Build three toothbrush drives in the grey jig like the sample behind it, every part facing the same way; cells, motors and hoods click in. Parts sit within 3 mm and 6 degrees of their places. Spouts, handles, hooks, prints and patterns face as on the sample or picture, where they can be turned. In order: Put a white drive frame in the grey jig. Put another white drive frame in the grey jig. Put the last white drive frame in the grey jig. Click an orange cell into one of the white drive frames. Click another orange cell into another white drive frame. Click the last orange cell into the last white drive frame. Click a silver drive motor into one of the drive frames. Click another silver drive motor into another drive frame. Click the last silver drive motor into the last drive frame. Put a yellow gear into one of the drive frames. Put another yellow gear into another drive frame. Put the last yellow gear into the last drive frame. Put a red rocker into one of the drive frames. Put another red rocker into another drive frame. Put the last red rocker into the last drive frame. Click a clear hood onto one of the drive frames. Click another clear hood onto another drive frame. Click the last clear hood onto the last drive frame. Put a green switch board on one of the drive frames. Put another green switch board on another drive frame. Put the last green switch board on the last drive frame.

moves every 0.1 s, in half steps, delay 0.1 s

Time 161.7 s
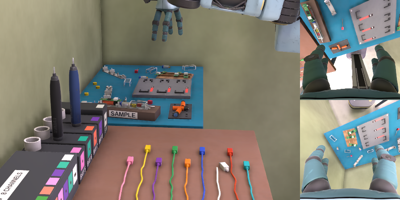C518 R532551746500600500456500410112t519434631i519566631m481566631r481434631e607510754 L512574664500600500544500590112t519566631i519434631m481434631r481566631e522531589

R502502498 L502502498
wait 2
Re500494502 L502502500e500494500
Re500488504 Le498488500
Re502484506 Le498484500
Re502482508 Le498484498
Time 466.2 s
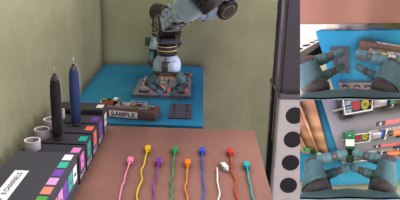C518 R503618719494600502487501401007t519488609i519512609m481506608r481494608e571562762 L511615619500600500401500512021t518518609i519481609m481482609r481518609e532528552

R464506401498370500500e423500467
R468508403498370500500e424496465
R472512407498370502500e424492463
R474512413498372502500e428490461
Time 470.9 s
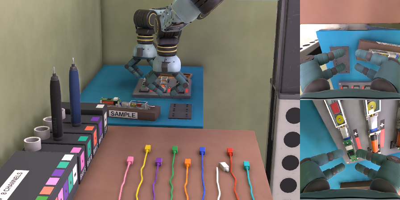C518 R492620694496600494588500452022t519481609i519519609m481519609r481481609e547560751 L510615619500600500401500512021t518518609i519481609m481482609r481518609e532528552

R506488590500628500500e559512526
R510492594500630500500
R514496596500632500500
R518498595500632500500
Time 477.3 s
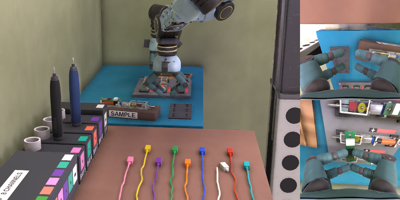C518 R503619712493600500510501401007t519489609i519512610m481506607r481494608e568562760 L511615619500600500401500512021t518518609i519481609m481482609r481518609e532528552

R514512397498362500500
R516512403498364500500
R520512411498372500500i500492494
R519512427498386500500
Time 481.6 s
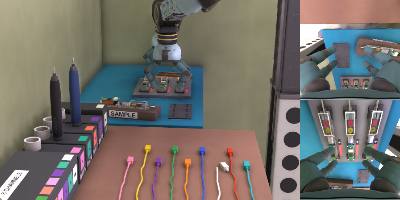C518 R509608702498600493599501489062t519461622i519539622m481538622r481461622e555552768 L511605619500600500401500512062t519539622i519461622m481462622r481539622e533524550

R506440540 L502500500
R503462520
R502482506
hold
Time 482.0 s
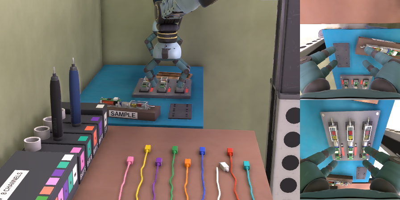C518 R510599707499600493599500489062t519461622i519539622m481539622r481461622e556549772 L511605619500600500401500512062t519539622i519461622m481461622r481539622e533524550

hold
hold
hold
hold
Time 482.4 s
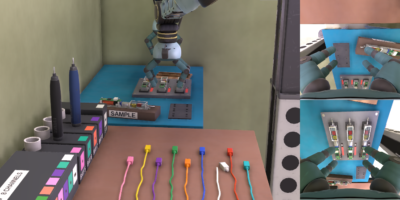C518 R510599707499600493599500489062t519461622i519539622m481539622r481461622e556549772 L511605619500600500401500512062t519539622i519461622m481461622r481539622e533524550

hold
hold
hold
hold
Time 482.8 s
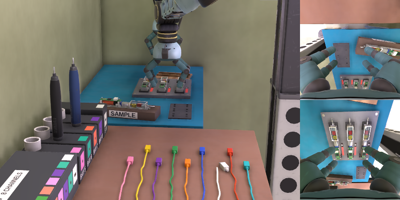C518 R510599707499600493599500489062t519461622i519539622m481539622r481461622e556549772 L511605619500600500401500512062t519539622i519461622m481461622r481539622e533524550

done
